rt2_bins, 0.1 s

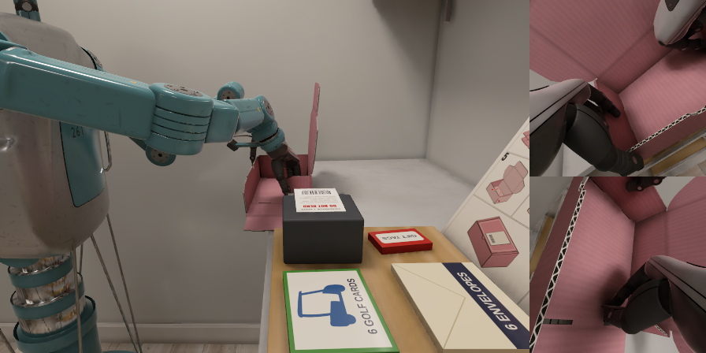R 597 5 835, 10 -35 -93, 72 67 -18, 0, tips 13 35 124, 18 46 122, 6 45 63. L 570 192 876, -3 4 -100, -99 12 3, 43, tips 15 -6 124, 16 -84 126, 7 -43 72. Base. Camera 417 -763 1118, 14 95 -28, 99 -16 -4

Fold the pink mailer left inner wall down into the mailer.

0 128 128 127 128 128 128 255 128 128 128 128 128 128 128 128 128 128 128 128 128 128 128 143 128 128 128 128 128 128 128 128 128 128 128 128
